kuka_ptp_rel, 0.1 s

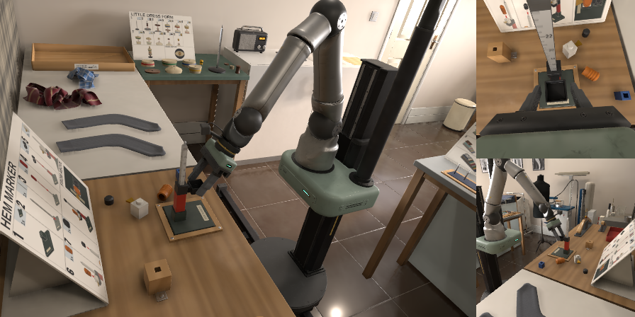R joints -11 18 6 123 -60 13 72, 555 113 922, 55 -1 -84, -1 -100 0, 59. Torso joints 467. Camera 860 795 1471, -45 -73 -51, -89 44 16

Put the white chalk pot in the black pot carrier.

PTP_REL {A1 1.48, A2 -1.51, A3 1.84, A4 0.49, A5 2.69, A6 0.98, A7 -2.68}
